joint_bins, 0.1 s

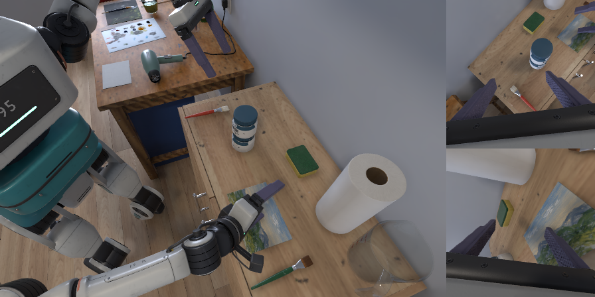R joints 71 3 -82 51 -71 32 -136, 635 170 65, 29 80 -53, -18 -49 -85, 107. L joints 51 114 -31 129 102 -72 30, 370 430 252, 48 3 -88, 7 -100 0, 108. Torso joints 322. Camera 642 -98 673, -25 50 -83, 91 42 -2

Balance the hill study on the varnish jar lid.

129 129 128 129 128 128 130 215 128 128 128 128 128 128 128 215 128
